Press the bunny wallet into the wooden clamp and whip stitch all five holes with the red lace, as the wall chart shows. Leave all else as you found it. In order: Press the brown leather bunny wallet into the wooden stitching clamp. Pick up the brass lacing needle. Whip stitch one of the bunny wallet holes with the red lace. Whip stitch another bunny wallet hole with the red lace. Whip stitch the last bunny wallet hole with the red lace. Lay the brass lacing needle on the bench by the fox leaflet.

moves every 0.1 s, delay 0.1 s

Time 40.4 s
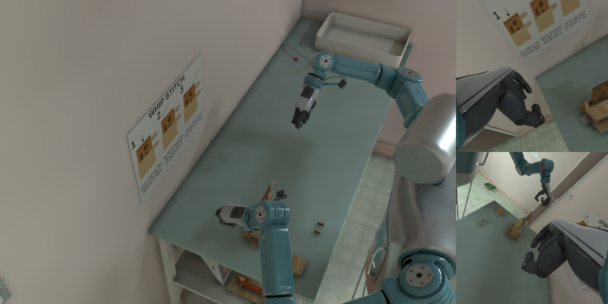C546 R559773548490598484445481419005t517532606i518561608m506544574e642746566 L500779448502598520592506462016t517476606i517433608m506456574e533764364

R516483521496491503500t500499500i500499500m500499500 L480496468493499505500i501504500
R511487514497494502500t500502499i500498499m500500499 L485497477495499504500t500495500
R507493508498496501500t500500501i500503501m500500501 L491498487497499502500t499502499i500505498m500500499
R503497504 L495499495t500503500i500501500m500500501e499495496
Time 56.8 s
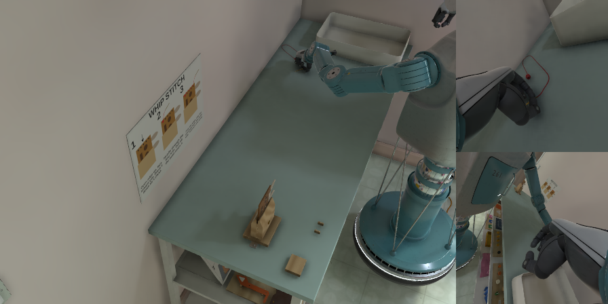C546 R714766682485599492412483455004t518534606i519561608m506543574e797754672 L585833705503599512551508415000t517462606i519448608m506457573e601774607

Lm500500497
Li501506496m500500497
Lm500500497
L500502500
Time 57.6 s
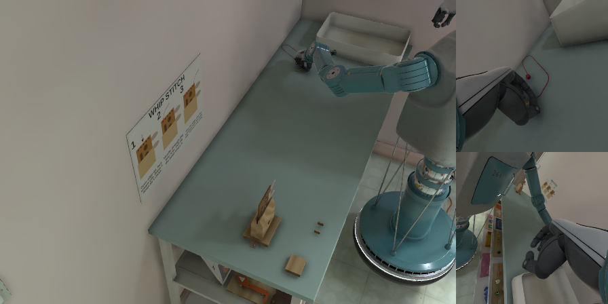C546 R714766682485599492412483455004t518534606i519561608m506543574e797754672 L585833705503599512551508415000t518462606i519449608m506456566e601774607

L500482500
L499480500t500494497i501505497m500499498
L499483500
L500488500
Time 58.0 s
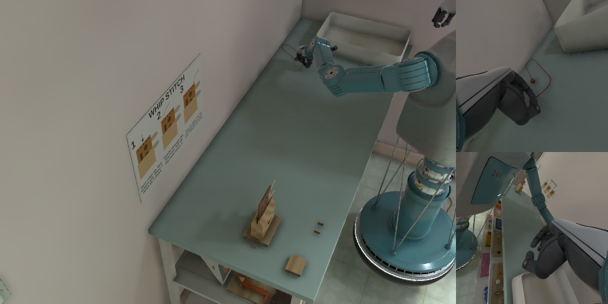C546 R714766682485599492412483455004t518534606i519561608m506543574e797754672 L584827705503599512551509415000t518462606i519449607m506456564e598773605

hold
L500498500
hold
hold
L504495499501503500500
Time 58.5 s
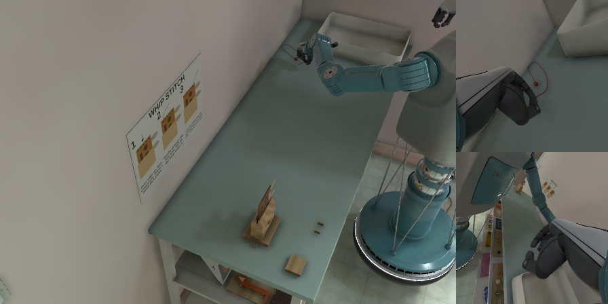C546 R714766682485599492412483455004t518534606i519561608m506543574e797754672 L584823705503599512551508415000t518462606i519449607m506455563e597772605

L508488497502506501500
L514478493502511501500
L521470491502515501500
L524464490503518501500
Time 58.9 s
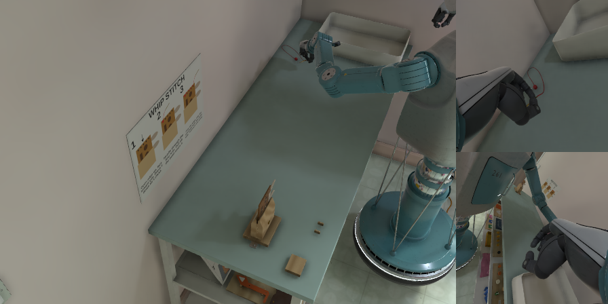C546 R714766682485598492412483455004t518534606i519561608m506543574e797754672 L588818703503599514544511411000t518462606i519449607m506455563e594772602

L526462490504519501500e482489486
L526461489503519501500
L526461489503519501500
L526460490503520501500
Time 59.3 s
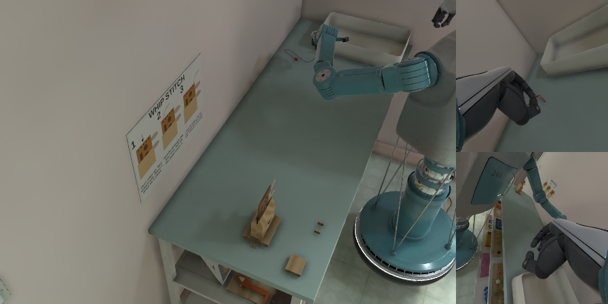C546 R714766682485598492412483455004t518534606i519561608m506543574e797754672 L598803699505598517519516403000t518462606i519449607m506455563e587768596

L526460490503520501500
L527461489503520501500
L529463488504519501500
L532467487504519500500
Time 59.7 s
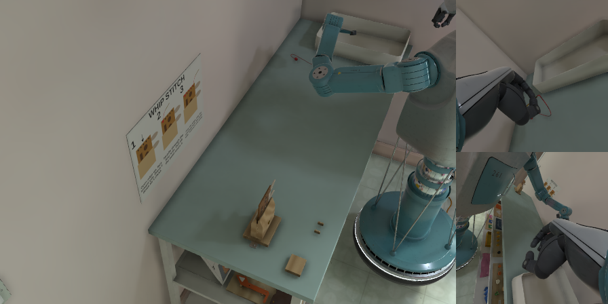C546 R714766682485598492412483455004t518534606i519561608m506543574e797754672 L609787694508598520491521403000t518462606i519449607m506455563e583762594

L535470486503519499500
L537472485503520498500
L539473485503520498500
L539474485504519498500
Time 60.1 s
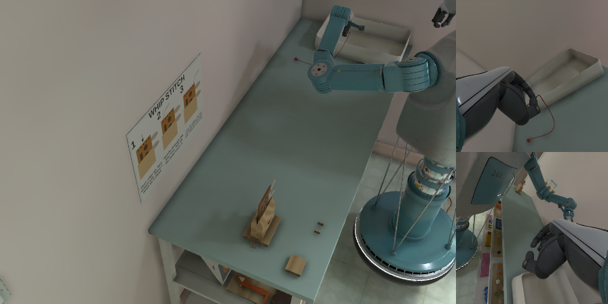C546 R714766682485599492412483455004t518534606i519561608m506543574e797754672 L624774688514596523465526410000t518462606i519449607m506455563e582759594

L539474485504519498500
L538474484503519498500
L538474485503519498500
L539474485503519498500e507491515
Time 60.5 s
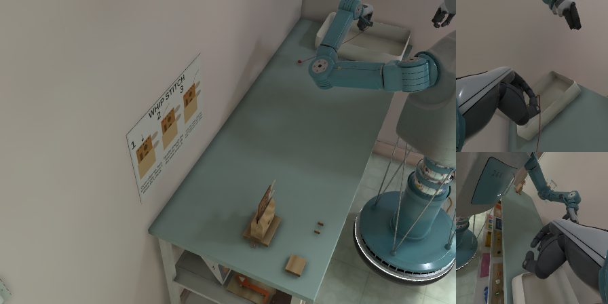C546 R714766682485599492412483455004t518534606i519561608m506543574e797754672 L640763682523595523443532424000t518462606i519449607m506455563e583757598

L539474485503519498500e508490517
L537475485503519498500
L534478487503517498500
L526483490503513499500
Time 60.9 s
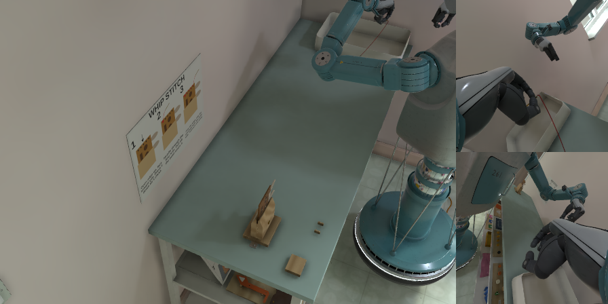C546 R714766682485599492412483455004t518534606i519561608m506543574e797754672 L656752675531593520426537444000t518462606i519449607m506455563e587753605

L517488493502509499500
L508494497
L503498499t500493496i501505498
hold
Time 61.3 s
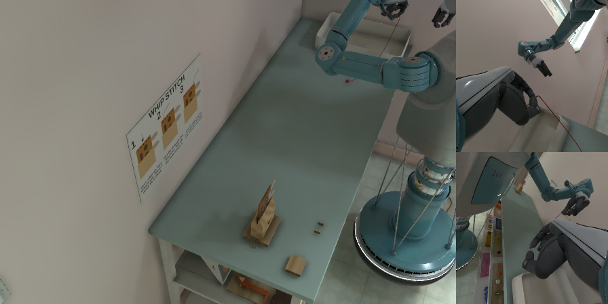C546 R714766682485599492412483455004t518534606i519561608m506543574e797754672 L664746672535592518419539456000t518462606i519449607m506455563e590752609

L500500500
hold
B499502502
B496508507
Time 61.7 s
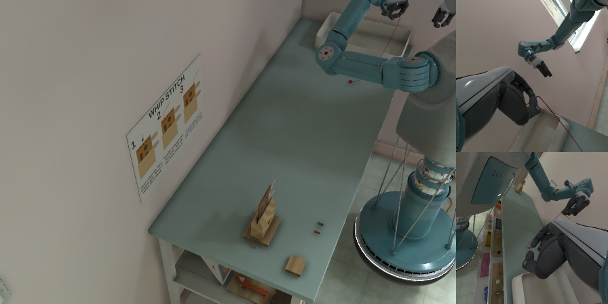C546 R714766682485599492412483455004t518534606i519561608m506543574e797754672 L665746672535592518419539456000t518461606i520449608m506455563e590752609

B490518515
B484529524
B479538531
B475545537
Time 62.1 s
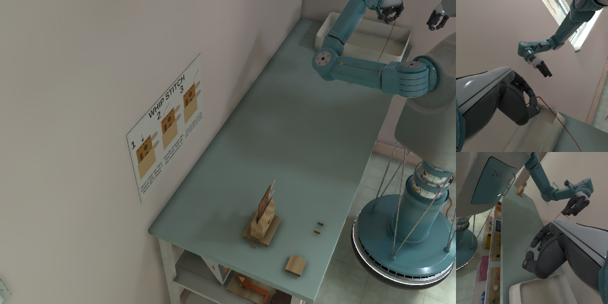C546 R705766676485598491414482451004t518534606i519561608m506543574e788754669 L656746664534592519421539452000t518461606i520449608m506455563e584752598

B472550542
B470554546
B468556548
B468556548
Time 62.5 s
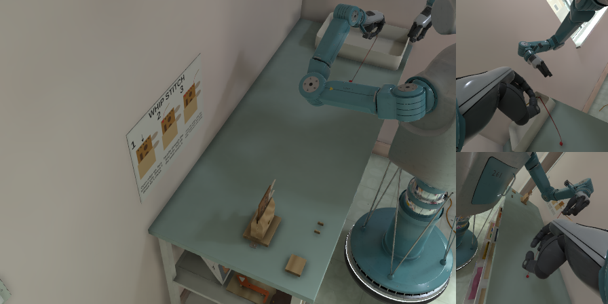C546 R679766654486598489421483441004t518534606i519561608m506543574e762754657 L632746636531592523428539443000t518461606i520449608m506455563e568752561

B469555547
B471551544
B474546539
B478539533
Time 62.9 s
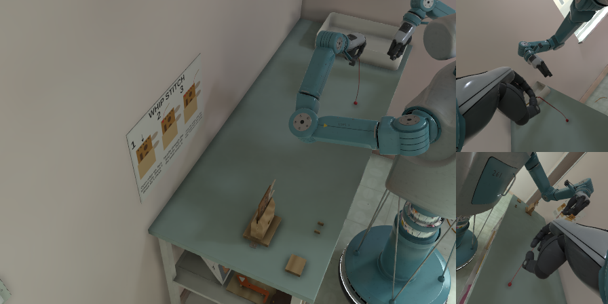C546 R652766625488599488430483430004t518534606i519561608m506543574e735754641 L609746600528592528437539433000t518461606i520449608m506455563e557752518

B483531526
B488522519
B493513511
B498506505
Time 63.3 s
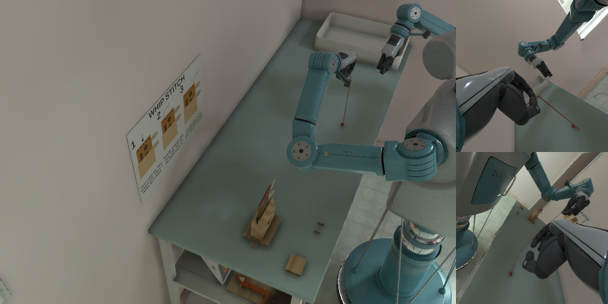C546 R639766606489599487436483425004t518534606i519561608m506543574e720754629 L598746578525592530442539428000t518461606i520449608m506455563e553752492

B500509506
B500519514
B498531523
B497542530
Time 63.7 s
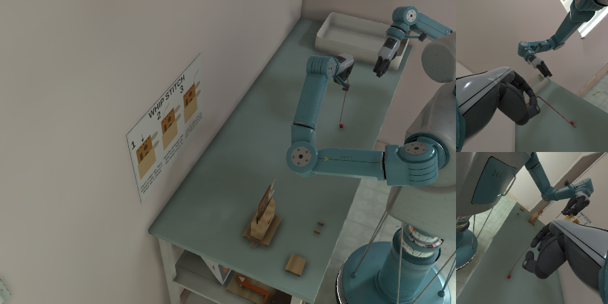C546 R635766602489598486439482423004t518534606i519561608m506543574e714754626 L594746573524592530444539427000t518461606i520449608m506455563e551752485

B496551536
B496557540
B496562544
B495565546
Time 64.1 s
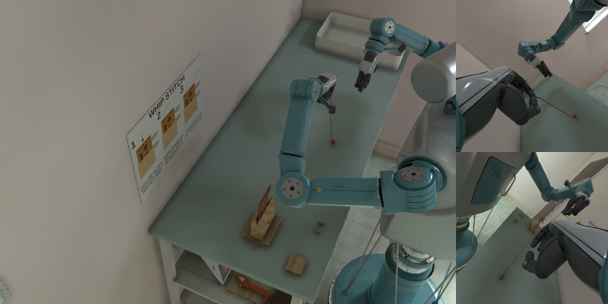C546 R612766580491598485447483417004t518534606i519561608m506543574e689754613 L574746546521592533452539421000t518461606i520449608m506455563e541752455

B495565547
B495564547
B495561545
B495556541
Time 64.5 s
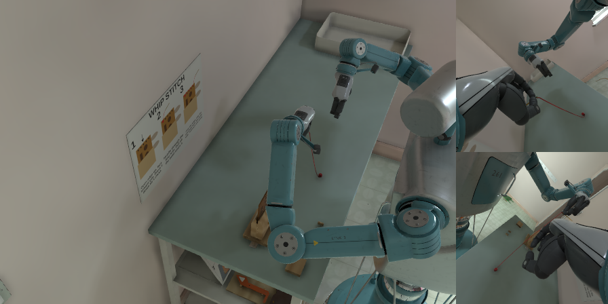C546 R585766546493599484459483410004t518534606i519561608m506543574e657754590 L553746508516592536464539415000t518461606i520449608m506455563e533752412

B496550536
B497541530
B499532523
B499521515
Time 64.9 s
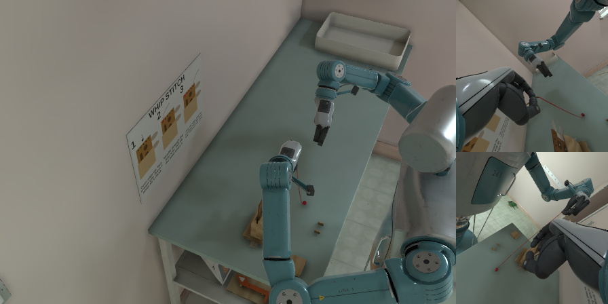C546 R568766517495599484470483406004t518534606i519561608m506543574e635754569 L540746475512592538474539412000t518461606i520449608m506455563e531752379

B500510507
hold
hold
hold
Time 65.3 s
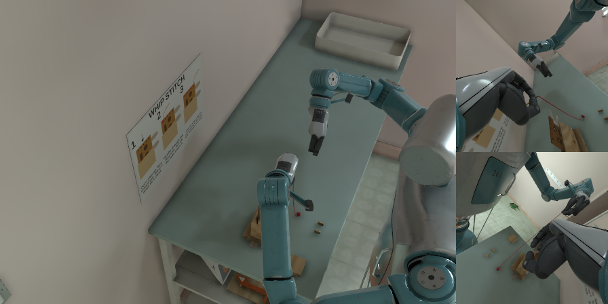C546 R564766509495599484472483405004t518534606i519561608m506543574e629754563 L538746467511592538476539411000t518461606i520449608m506455563e531752370

hold
hold
hold
hold
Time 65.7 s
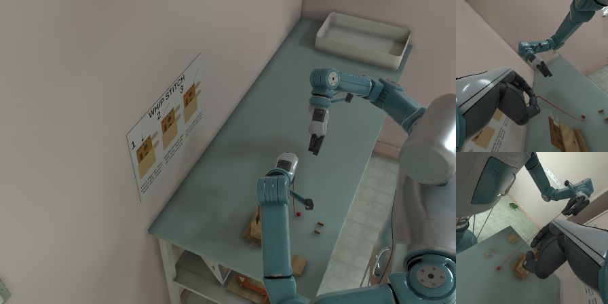C546 R564766510495599483472483405004t518534606i519561608m506543574e629754563 L538746467511592538476539411000t518461606i520449608m506455563e531752370

Rt500499500 L505495502500503500500
L511490506501506500500
R499500500 L518485510503509500500
R497500499 L521485511504512499500
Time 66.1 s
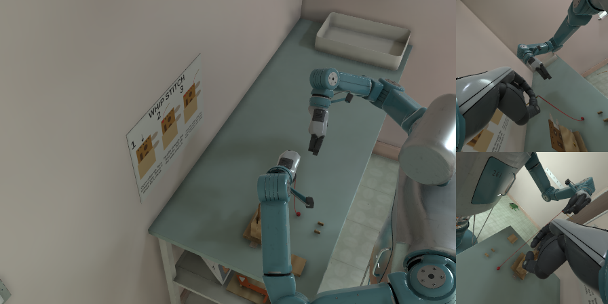C546 R564766510495599483472483405004t517533606i519561608m506543574e629754563 L540744468513592538473540412000t518461606i520449608m506455563e531751372

R492501496500501500500 L516497507507510497500
R486502493500502500500 L506514501510507495500
R479503490501503500500 L495533493513503493500
R475503489501504500500 L487545489515500492500
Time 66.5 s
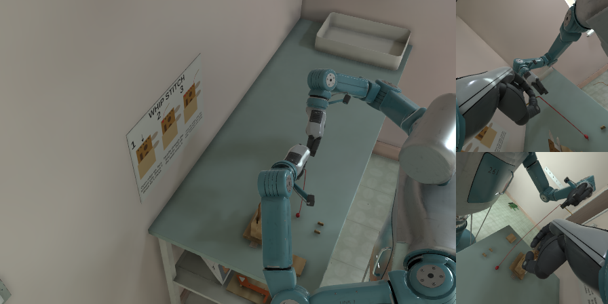C546 R561766508495599483471483406004t517533606i519561608m506543574e626756562 L546743471521587544463549421000t518461606i520449608m506455563e532756376

R474503488501504500500 L485552487516498492500
R475504488500504500500 L485553487516497492500
R474505487500504500500 L486551489515498492500
R472507485501504500500 L487547492513498493500
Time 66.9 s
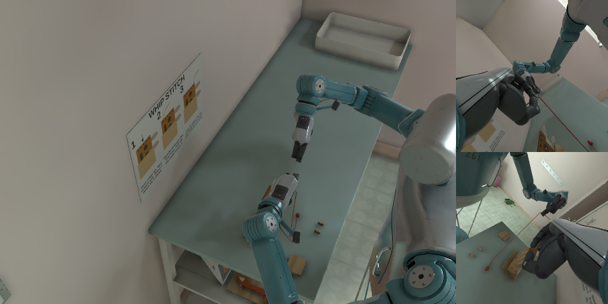C546 R551768504495599485466484407004t517533606i519561608m506543574e615758558 L541762467530572562471569434000t518461606i520449608m506455563e545778366

R469512481501504500500 L490540499511499494500
R466516476501504501500 L493533505508499496500
R463520473500504501500 L496526511506499497500
R462521471500503501500 L498522513505499497500
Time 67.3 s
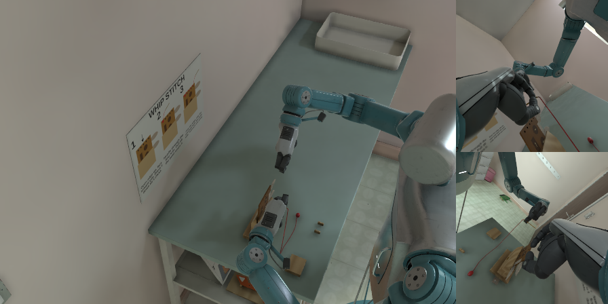C546 R538773496495599486461485409004t517533606i519561608m506543574e604761552 L537779466535558574479582446000t518461606i520449608m506455563e556790368

R463522471501503500500 L498520513504499498500
R466520473501503501500 L498518512503499498500e504504512
R474515479500503501500 L498514509503500499500
R483510486 L499509506502500499500
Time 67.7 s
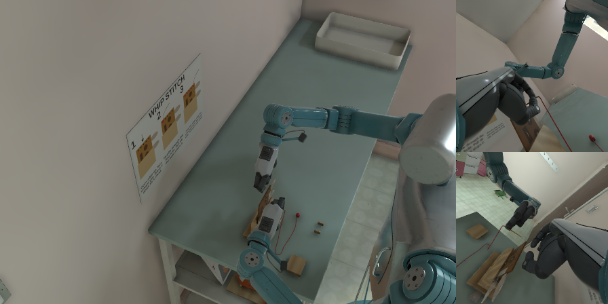C546 R522781485495599487457486411004t517533606i519561608m506543574e591764541 L536787472536551578483586451000t518461606i520449608m506455563e560793374

R492505494 L500505503
R498502498
hold
hold
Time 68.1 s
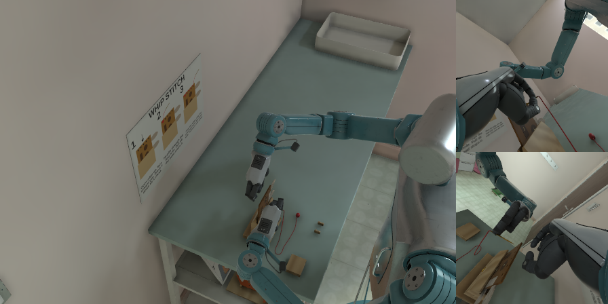C546 R518784481494599487456486411004t517533606i519561608m506543574e588765538 L536790474536549579484587453000t518461606i520449608m506455563e560794376

hold
hold
hold
R500501501497500502500
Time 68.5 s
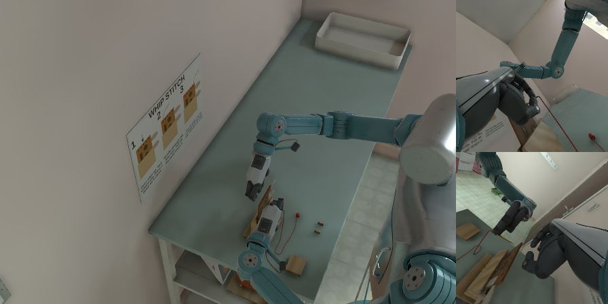C546 R518784481494599487456486412004t517533606i519561608m506543574e588765538 L536790474536550579484587453000t518461606i520449608m506455563e560794376

R500502501493500504500
R500503502488500506500
R500503503484500507500
R500505504483500508500
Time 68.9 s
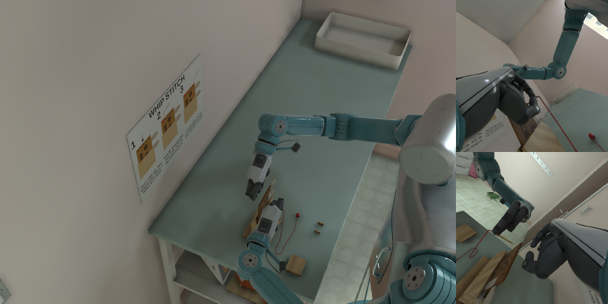C546 R517785481489597478457475413004t517533606i519561608m506543574e592769539 L536790474536550579484587453000t518461606i520449608m506455563e560794376

R499505504483500508500
R499505503483500508500
R500505502482500508500
R500506502482500509500
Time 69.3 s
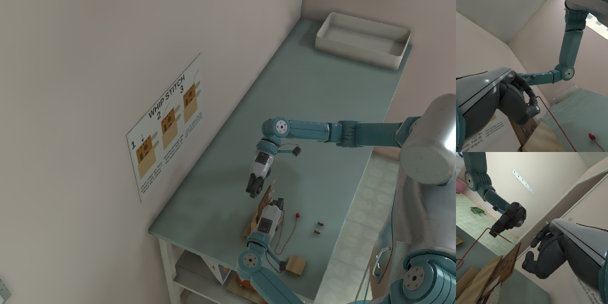C546 R517786482478587455461450423004t517533606i519561608m506543574e600778538 L536790474536550579484587453000t518461606i520449608m506455563e560794375

R499505503483500508500
R499505502487500507500
R499504502490500505500
hold
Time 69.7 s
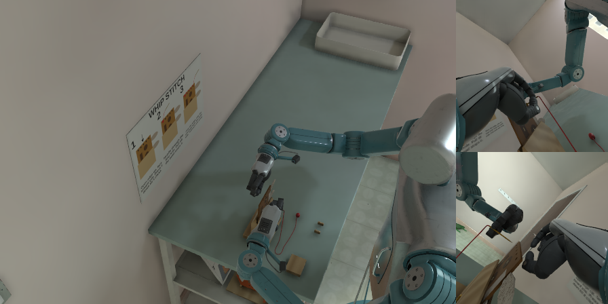C546 R516787482468571437468429437004t517533606i519561608m506543574e605786533 L536790474536550579484587453000t518461606i520449608m506455563e560794375

hold
R500500499500500500500
hold
R500500500
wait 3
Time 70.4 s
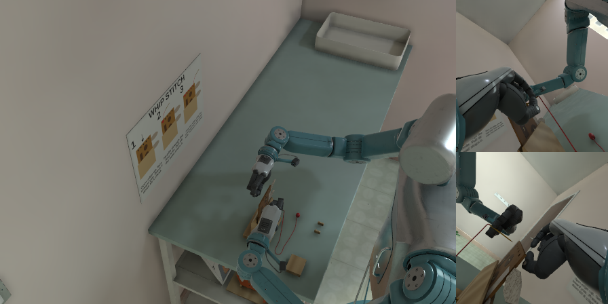C546 R516788482467567434470426440004t517533606i519561608m506543574e605787532 L536790474536550579484587453000t518461606i520449608m506455563e560794376

L500500501
L498499502
R500500499500499500500 L497499502
L496499503
R500501499501498499500 L496499503500501500500
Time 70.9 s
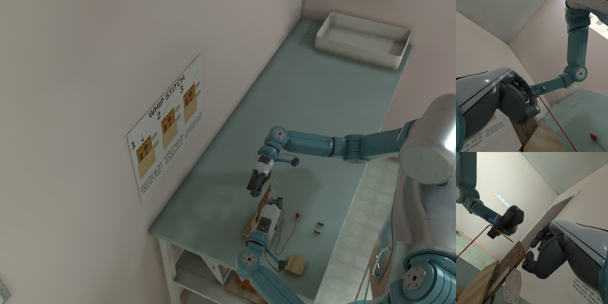C546 R516788482467567433470426440004t517533606i519561608m506543574e605787532 L535790474536550579484587453000t518461606i520449608m506455563e560794376

R500501499501497499500 L495499503
R500501498501497499500 L495500502
R500501497502496498500 L494500501
R500501497502496498500 L494499501
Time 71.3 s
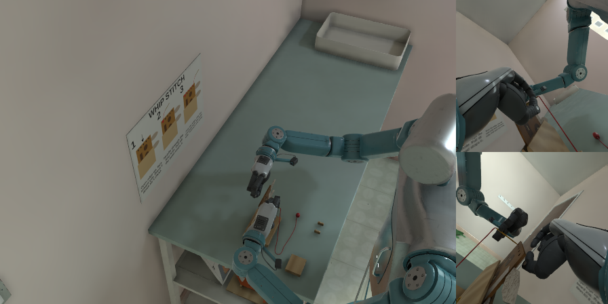C546 R516788481471568433472427438004t517533606i519561608m506543574e604786532 L533790475537550578484587453000t518461606i520449608m506455563e558792378

R500502497502495498500 L494499502
R500502496502494498500 L495500502
R499502496502494497500 L495500501
R499502495502494497500 L494500501
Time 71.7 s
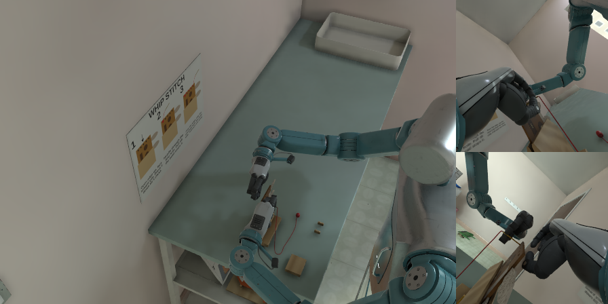C546 R516789480478571433474430434004t517533606i519561608m506543574e600784531 L531789476537550578484587453000t518461606i520449608m506455563e557791380

R500502495503493497500 L494500501
R500502496503493497500 L494500502
R500502496502494497500 L494500502
R499502496502494497500 L495500502
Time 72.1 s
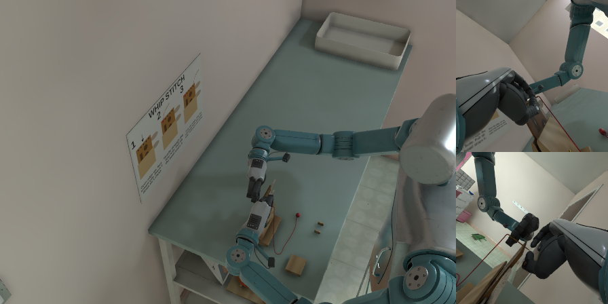C546 R517790478488574434478433429004t517533606i519561608m506543574e595781530 L528789477537550578484587453000t518461606i520449608m506455563e555790382

R499502496502494497500 L495500501
R500501496502495498500 L496500501
hold
R500500499501499500500 L499500500
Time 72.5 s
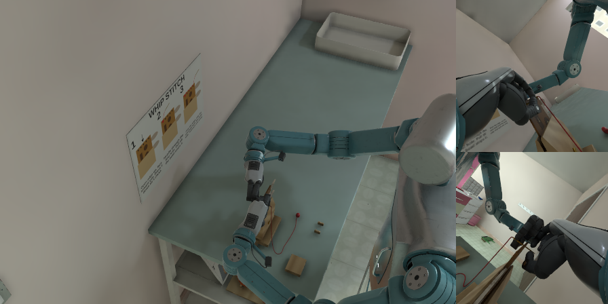C546 R517791476495576435481436426004t517533606i519561608m506543574e590778528 L526789477537550578484587453000t518461606i520449608m506455563e554789383

hold
hold
hold
Rt500505500i500495500
hold
